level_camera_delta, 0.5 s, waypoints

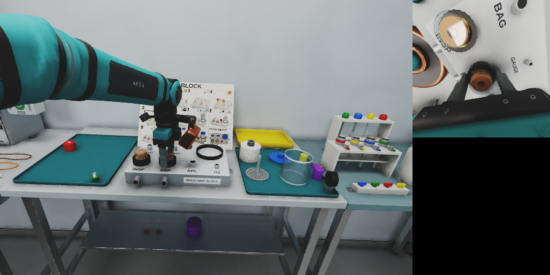R -115 364 618, 0 100 0, 19 0 98, 58. Camera 436, 2 41 91, 100 -4 0

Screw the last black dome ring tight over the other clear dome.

R500501500500634500495
